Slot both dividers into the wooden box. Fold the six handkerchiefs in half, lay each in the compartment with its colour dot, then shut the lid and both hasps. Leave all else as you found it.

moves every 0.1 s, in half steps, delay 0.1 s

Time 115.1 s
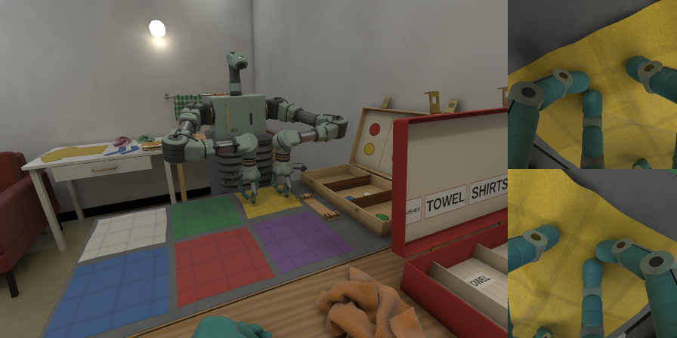C521 R492619478500600501469499595026t500460647i510506646m490506647e427555453 L529620490499600501531501405026t500540647i510494646m490495646e593552517

hold
hold
Lt500485500
hold
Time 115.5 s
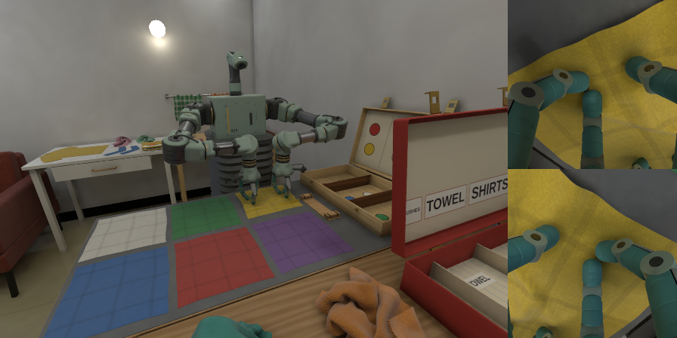C521 R492620478500600501469499595026t500460647i510506646m490506647e427556453 L529621490500600501532501405024t500538647i510494646m490494646e593553517

hold
hold
hold
hold
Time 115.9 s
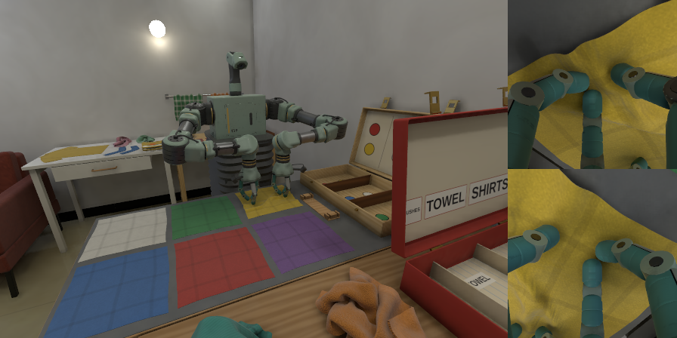C521 R492620478500600501469499595026t500461647i510506646m490506647e427556453 L529621490500600501531501405016t500526647i510494646m490494646e593553517

hold
hold
hold
Rt500515500
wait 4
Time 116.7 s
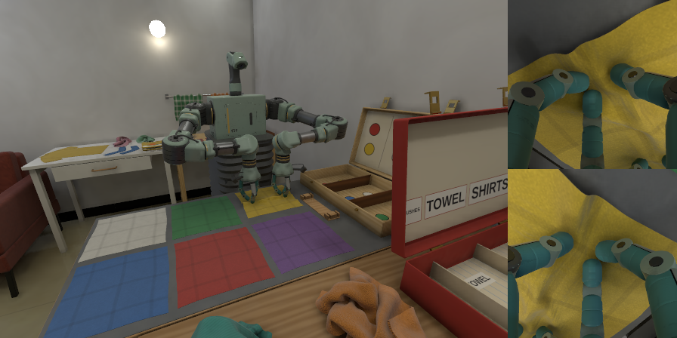C521 R492620478500600501469499595017t500474647i510506646m490506647e427556453 L529621490500600501531501405016t500526647i510494646m490494646e593553517

hold
hold
hold
hold
Rt500510500
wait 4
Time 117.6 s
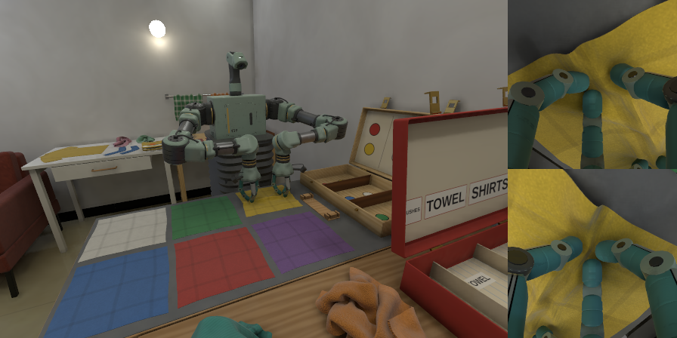C521 R492620478500600501469499595011t500483647i510506646m490506647e427556453 L529621490500600501531501405016t500526647i510494646m490494646e593553517

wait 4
Lt500489500
hold
Lt500491500
hold
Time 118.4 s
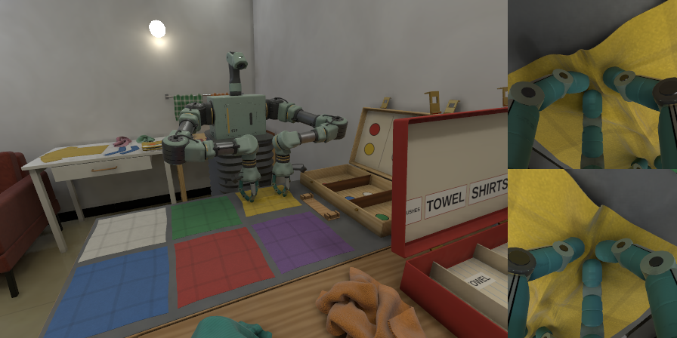C521 R492620478500600501469499595011t500483647i510506646m490506647e427556453 L529620490500600500531501405011t500518647i510494646m490494646e593553517

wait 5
Lt500484495
hold
hold
Lt500492497
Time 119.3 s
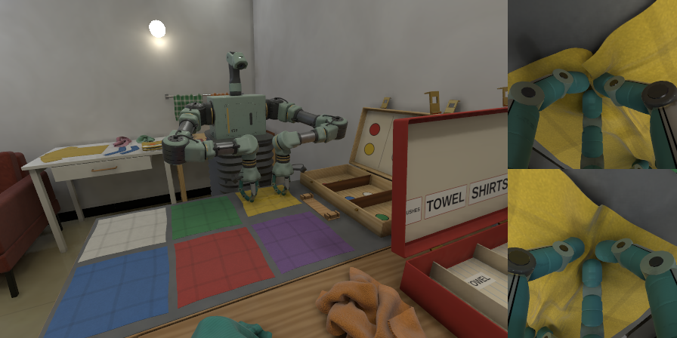C521 R492620478500600501469499595011t500483647i510506646m490506647e427556453 L529621490499600501531501405005t500509646i510494646m491494646e593553517

hold
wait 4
Rt500516495
hold
Rt500512496
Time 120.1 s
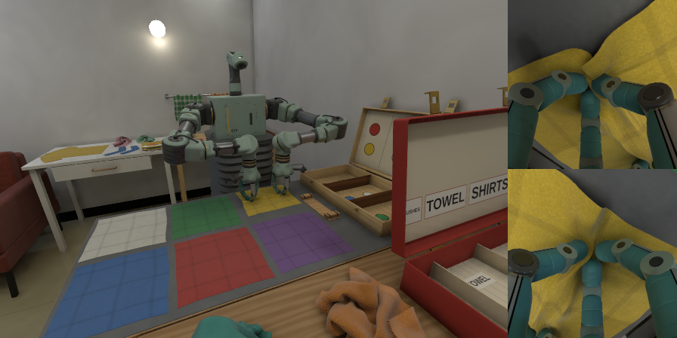C521 R492620478500600501469498595005t500491645i510506646m490505647e427556453 L529621490499600501531501405005t500508646i510492646m491492646e592553517

hold
hold
hold
hold
hold
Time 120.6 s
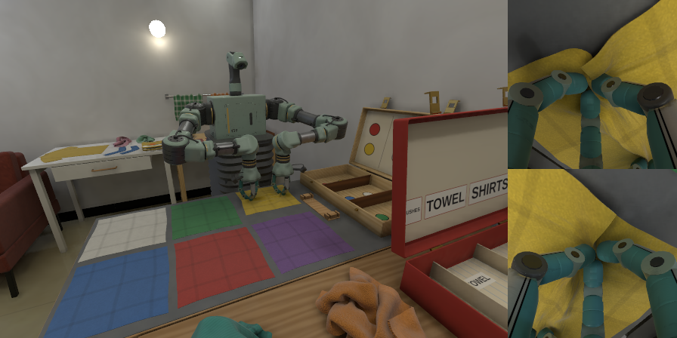C521 R492620478500600502469498595004t500494645i510507647m490507647e427556453 L529621490499600501531501405005t500508646i510492646m491492646e592553517

hold
R499494502 L501494504
R499486502 L501488504
R499480502 L499482504
R499476502 L499478502
R498476501 L498476501
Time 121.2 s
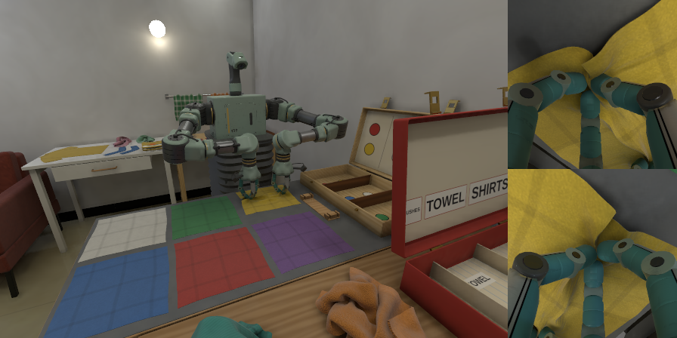C521 R492618478499600502469498595004t500495644i510507647m489507647e427555452 L529619490499600502531502405006t500507646i510492647m490492647e593552517

R498478501 L499476502
R498478501 L499476502
R499478502 L499478502
R499476502 L499478502
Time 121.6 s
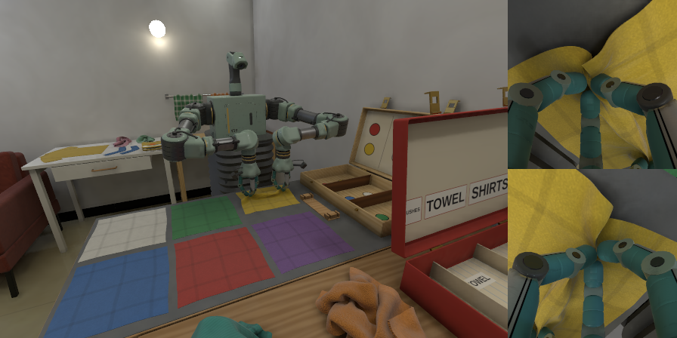C521 R491615478499600502469498595004t500495644i510508647m489507647e427553452 L529615490499600501531502405006t500507646i510491647m490492647e593550517

R499478502 L499480502
R499484502 L499484502
hold
hold
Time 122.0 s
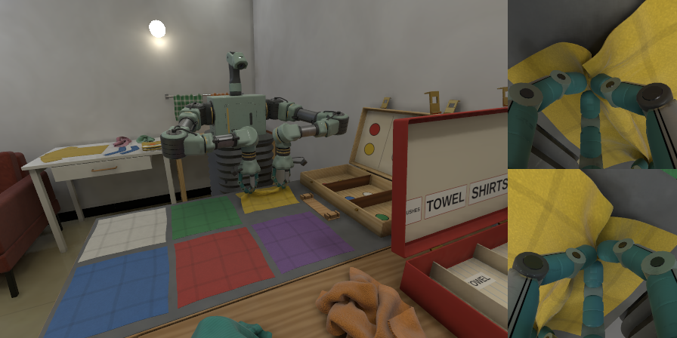C521 R492612478499600502469498595004t500495644i510508647m489507647e427550452 L529612490499600501531502405006t500507646i510491647m490492647e593548517

hold
R499492502 L498492501
R499484502 L499484502
R500470500498500499500 L499470504
R499460498 L501458504498500499500
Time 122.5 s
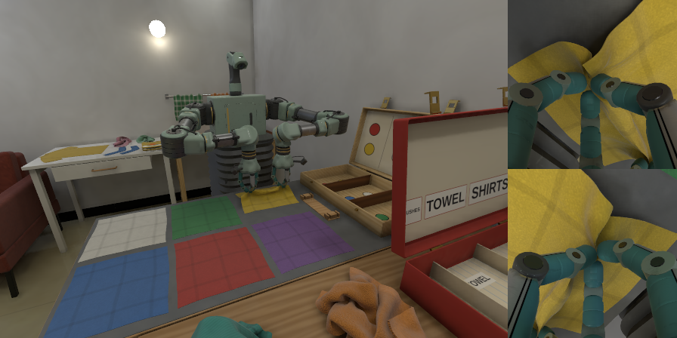C521 R492610478499600502469498595004t500495644i510508647m489507647e427550452 L529611490499600502531502405006t500507646i510491647m490492647e593547517

R499450498496500499500 L501448504
R499442496 L501442504496500499500
R499438496496500499500 L500438500496500499500
R500436492496500499500 L501438498495500496500
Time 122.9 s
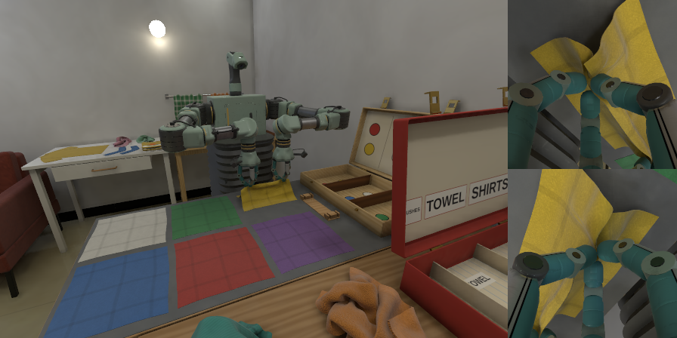C521 R492602477500600500469500595004t500495644i510508647m489507647e427544451 L529603491500600500531500405006t500507646i510491647m490492647e594542517

R501438490496500499500 L502438494
R504438489494500498500 L503438490494500498500
R504444489 L505442489496500499500
R503450490496500499500 L506448487496500499500
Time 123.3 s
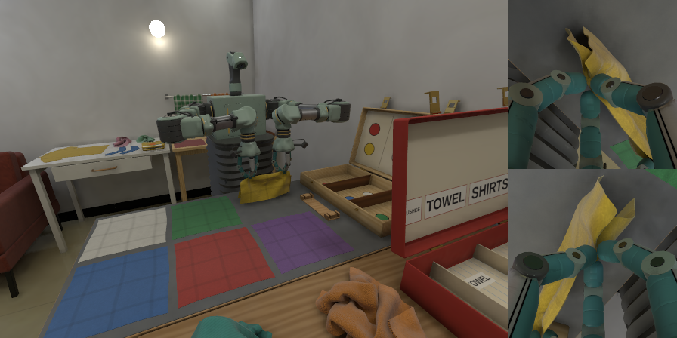C521 R492591475501600497469503595004t500496644i510508647m489507647e427535450 L530591489501600497532496405006t500507646i510491647m490492647e594533517

R502460492496500499500 L505460491
R502470494 L502472492498500499500
L501484496
R500492500
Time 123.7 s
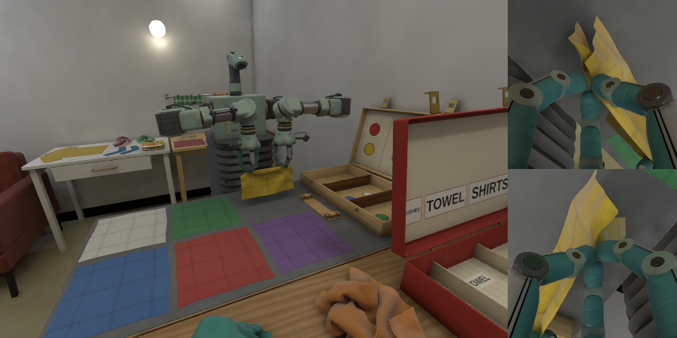C521 R493585473502600495469505595004t500496644i510508647m489507647e427530451 L531586487501600495531495405006t500507646i510491647m490492647e594529517

hold
hold
hold
hold
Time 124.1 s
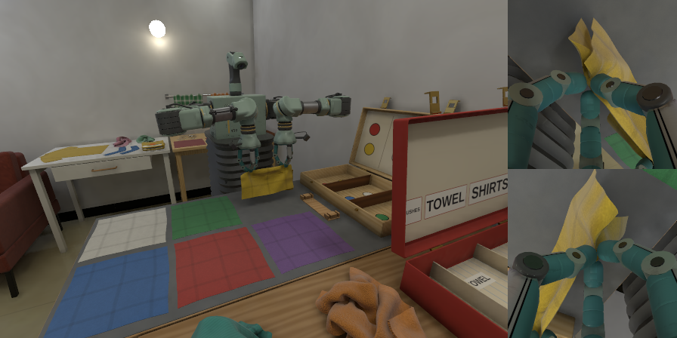C521 R493585473502600495469505595004t500496644i510508647m489507647e427530451 L531585487501600495531495405006t500507646i510491647m490492647e594529517

hold
hold
hold
hold
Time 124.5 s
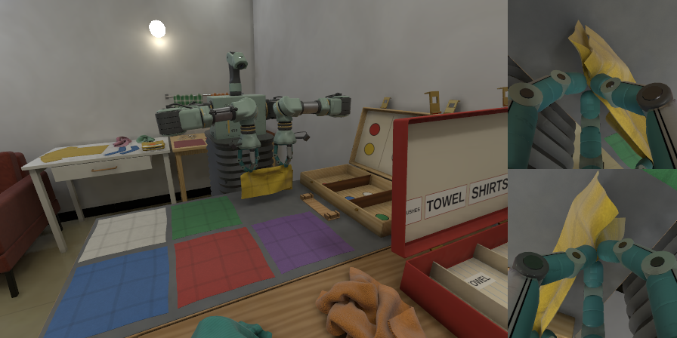C521 R493585473502600495469505595004t500496644i510508647m489507647e427530451 L531586487501600495531495405006t500507646i510491647m490492647e594529517

hold
hold
hold
hold
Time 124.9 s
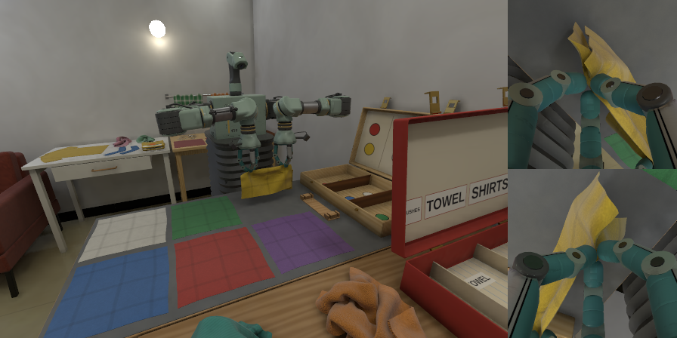C521 R493585473502600495469505595004t500496644i510508647m489507647e427530451 L531586487501600495531495405006t500507646i510491647m490492647e594529517

hold
hold
hold
hold
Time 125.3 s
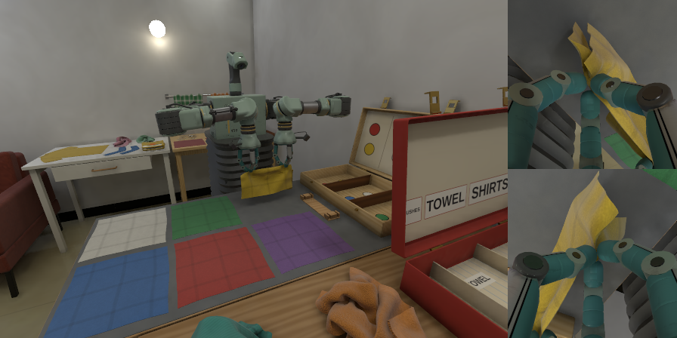C521 R493585473502600495469505595004t500496644i510508647m489507647e427530451 L531586487501600495531495405006t500507646i510491647m490492647e594529517

hold
R499494498 L501494496498502499500
R500490494498504499500 L503490490498504499500
R502482488496508499500 L505482476496508499500
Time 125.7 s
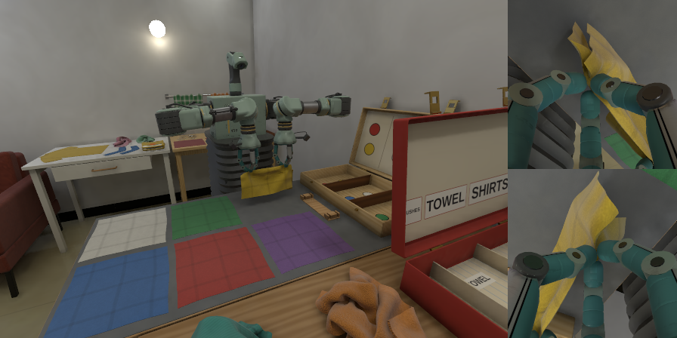C521 R493585473501600495469505595004t500496644i510508647m489507647e427530451 L531585487501600495531495405006t500507646i510491647m490492647e594529517

R503476482496512499500 L508476467496512499500
R506472475496514499500 L512472455494516498500
R507470471496516501500 L513470450494518500500
R507472469494518500500 L513470443494518500500
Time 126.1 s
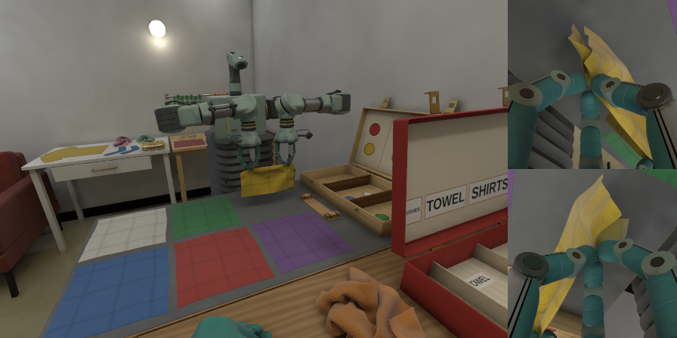C521 R494581469502600493476507597004t500496644i510508647m489508647e427528451 L533582480502600493524492403006t500507646i510491647m490492647e594526517

R507474469494520500500 L514472441494518500500
R507476469492520500500 L514476440494518500500
R507478469492520500500 L514478440492518500500
R510480468492520500500 L513480437492520500500
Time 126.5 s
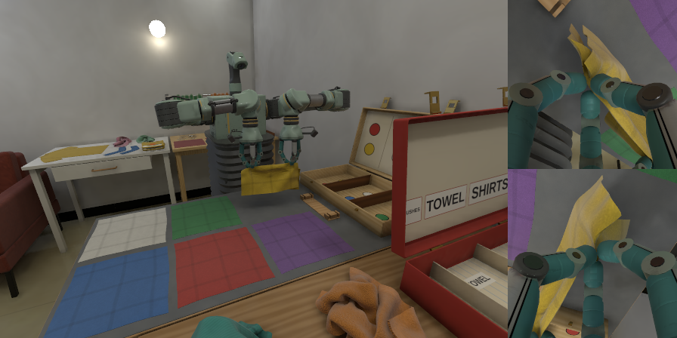C521 R495577463500599489487511599004t500496644i510508647m489508647e427524451 L535577470500599489513489401006t500507646i510491647m490492647e592522516

R510482468494520500500 L512482439492520500500
R510482468494520500500 L513484437494520500500
R510484468494518500500 L513484437494520500500
R512486468492518500500 L513486437492520500500
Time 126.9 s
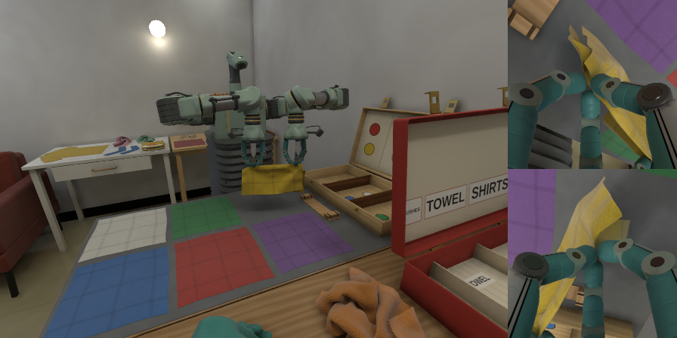C521 R497574457499599485499515599004t500496644i510508647m489508647e429521452 L537575459498599486501486401006t500507646i510491647m490492647e590520515

R512488468492520500500 L511486436492520500500
R512488468492522500500 L511488436492520500500
R512490468494520500500 L511488436492520500500
R514490467494520500500 L509490436492520500500
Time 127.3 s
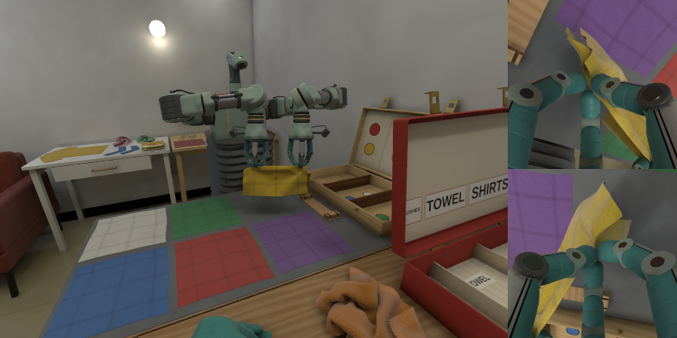C521 R499573451497598481511519598004t500496644i510508647m489508647e431519452 L539573447496598482489482402006t500507646i510491647m490492647e587519512

R515490465494520500500 L509490436492520500500
R515490465492520500500 L509490436492520500500
R514490467492520500500 L509490436492520500500
R516490469494520500500 L507490442494520500500
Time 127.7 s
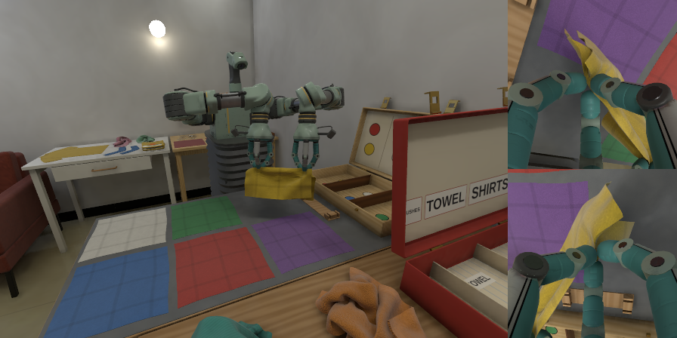C521 R502571445494597478522522595004t500496644i510508647m489508647e435518453 L541572435494597478478477405006t500507646i510491647m490492647e583519508

R513490473494518500500 L508492448494518500500
R511492478496514501500 L505492462496512501500
R507494485496508501500 L504494474496508501500
R502496492498504499500 L500494487496504499500
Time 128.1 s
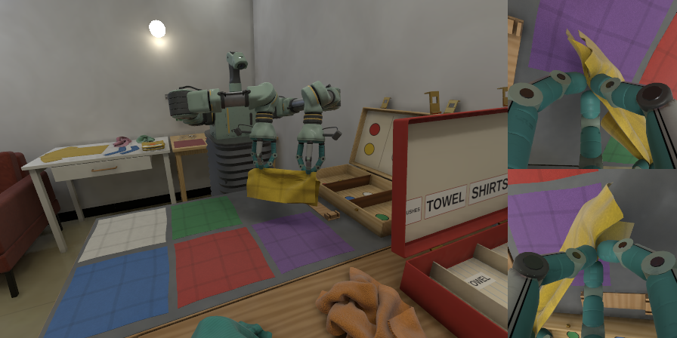C521 R504570439491597476532526591004t500496644i510508647m489508647e439516453 L542571426491597476468475409006t500507646i510491647m490492647e577520504

L499496496
hold
hold
hold
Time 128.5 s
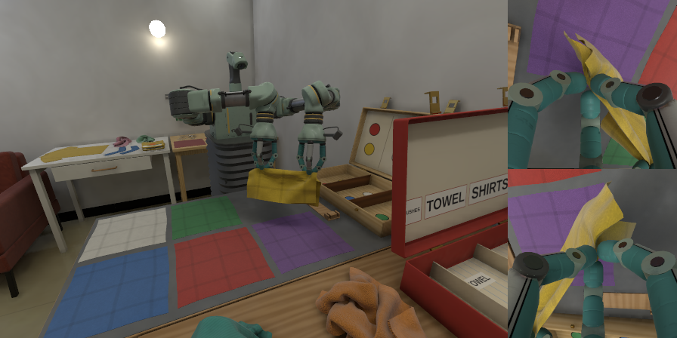C521 R504570439491597476533526591004t500496644i510508647m489508647e439516453 L542571425491597475467474409006t500507646i510491647m490492647e576520504

hold
B500500504
B500500514
B499499527
B498499540
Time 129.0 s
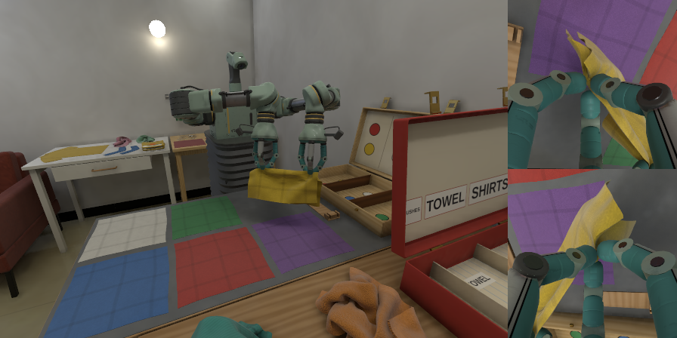C521 R506570439492597475531526591004t500496644i510508647m489508647e441516453 L544571426492597475469474409006t500507646i510491647m490492647e577520505

B498499551
B498499561
B498498569
B497498576
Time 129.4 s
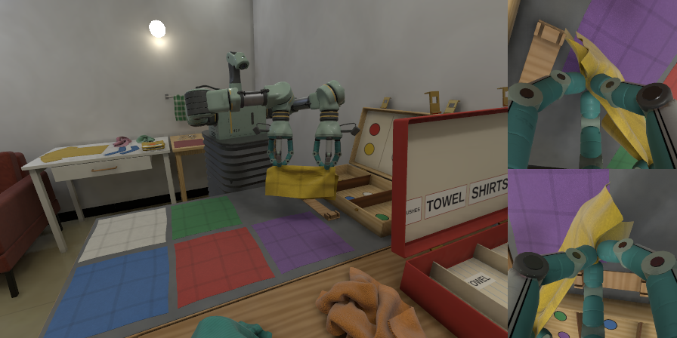C521 R526570447496597474516526595004t500496644i510508647m489508647e462516449 L566570440496597474484474405006t500507646i510491647m490492647e587520526

B497498580
B497499582
B497499581
B497498579
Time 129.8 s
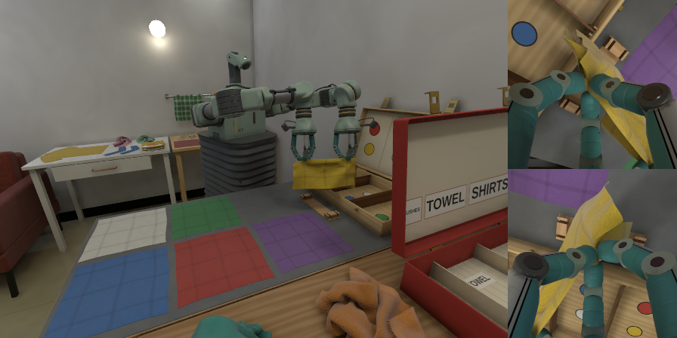C521 R551570463502597474494526596004t500496644i510508647m489508647e489516451 L592570465502597474505474404006t500507646i510491647m490492647e593520554

B498498574
B498498566
B498499557
B498499547
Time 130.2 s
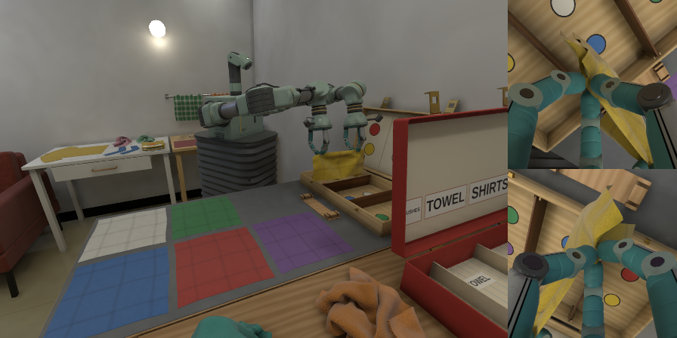C521 R570570481507597475475526593004t500496644i510508647m489508647e510516457 L610571491507596475525474407006t500507646i510491647m490492647e593520578

B499499535
B499500522
hold
hold
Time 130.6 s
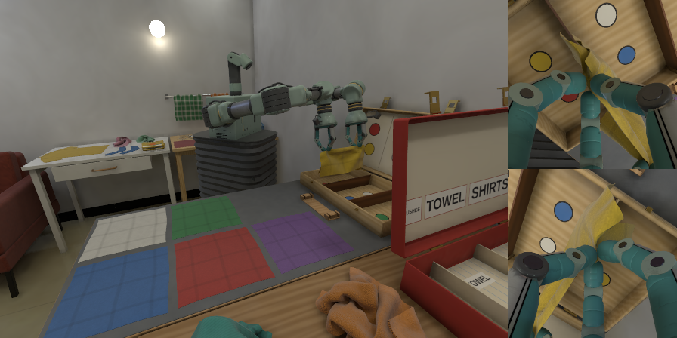C521 R577570491509597476467526591004t500496644i510508647m489508647e518516460 L616571504509596475533474409006t500507646i510491647m490492647e591520587

hold
hold
hold
hold
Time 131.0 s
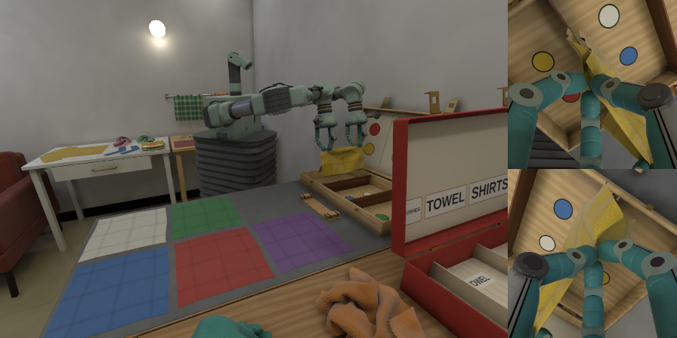C521 R577570490509597476467526591004t500496644i510508647m489508647e518516460 L616571504509597476533474409006t500507646i510491647m490492647e591520587

hold
hold
hold
hold
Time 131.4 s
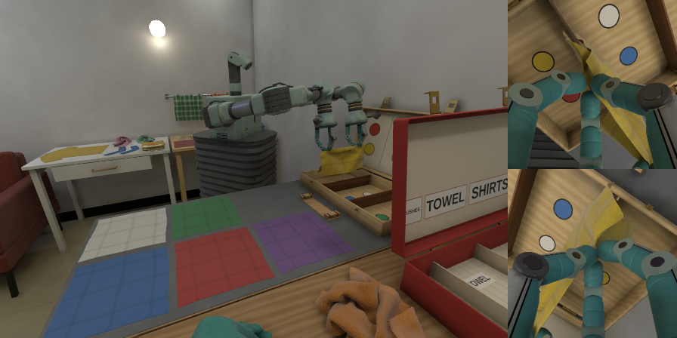C521 R577570491509597476467526591004t500496644i510508647m489508647e518516460 L616571504509597475533474409006t500507646i510491647m490492647e591520587

hold
hold
hold
hold
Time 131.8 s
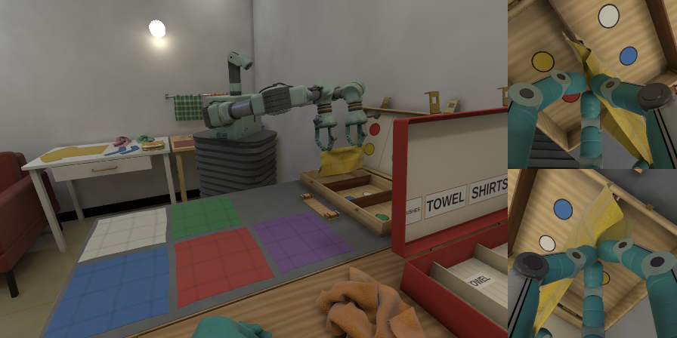C521 R577570490509597476467526591004t500496644i510508647m489508647e518516460 L616571504509597475533474409006t500507646i510491647m490492647e591520587

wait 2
R502498499498500499500 L502498499498500499500
R508498494496500499500 L507498496496500499500
R516500488494500498500 L516500490494500498500
R522504482492500498500 L522502484492500498500
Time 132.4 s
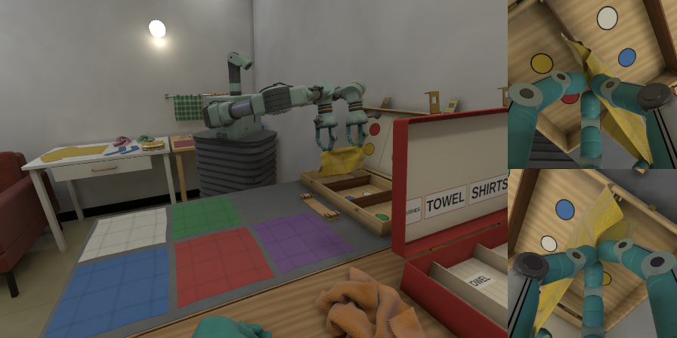C521 R578570490509596475467527590004t500496644i510508647m489508647e518516460 L617571504510596474533473410006t500507646i510491647m490492647e591520587

R528508477489500496500 L527508479490500497500
R531512474487500494500 L530512476487500494500
R530516471487500494500 L529516473487500494500
R526520470489500495500 L527518473487500494500
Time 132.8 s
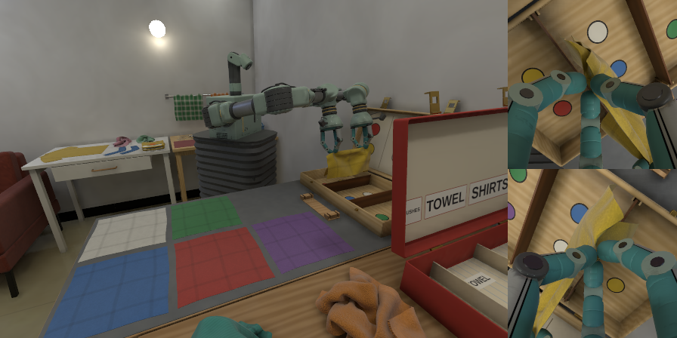C521 R584572486511594469468533589004t500496644i510508647m489508647e520516462 L622572499511594469532467411006t500507646i510491647m490492647e591523585

R522526469489500496500 L524524470489500496500
R520530469490500497500 L522530469491500495500
R516536476490500497500 L516536476491500495500
R512540483493500496500 L511540485493500496500
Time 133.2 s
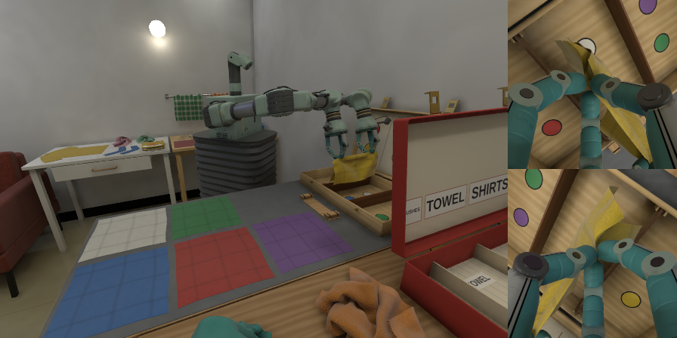C521 R588578479513592462468540586004t500496644i510508647m489508647e522520463 L627578493514592462531460414006t500507646i510491647m490492647e590529580

R504548493 L504546493
R500550500 L498550499
R495548503 L495546503
R494538505 L494538506
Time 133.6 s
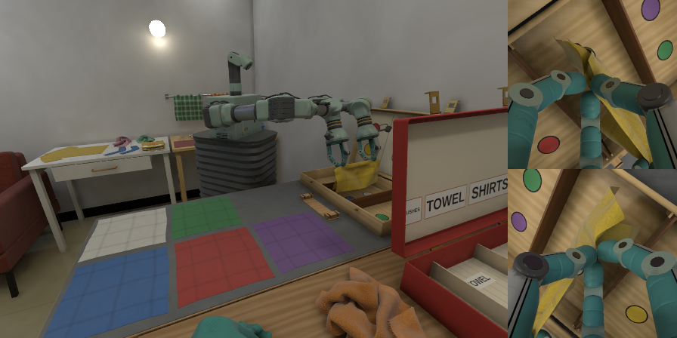C521 R589585478514591461469542585004t500496644i510508647m489508647e522524463 L627586492514591461531458415006t500507646i510491647m490492647e591533580

R491522514502500501500 L493522517502500501500
R487508527506500502500 L489510530506498502500
R483500543508500502500 L482500545508500502500
R478498552510500503500 L477498554510500503500
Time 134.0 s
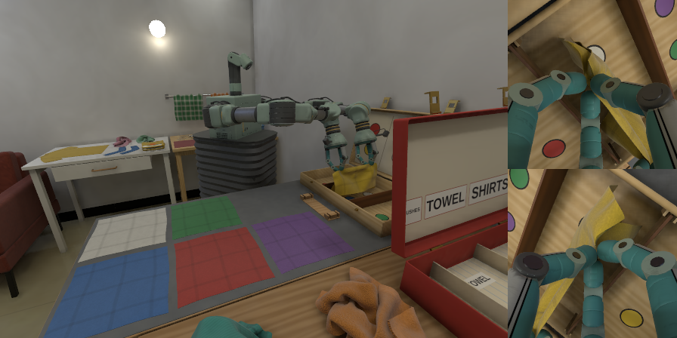C521 R588590481514592462469540586004t500496644i510508647m489508647e523528463 L627590495514592462531460414006t500507646i510491647m490492647e592536583

R477500556510500503500 L477498556509500505500
R479502554509500505500 L478500552509500505500
R480504550509500505500 L481502549509500505500
R481506547509500505500 L481506549510500503500
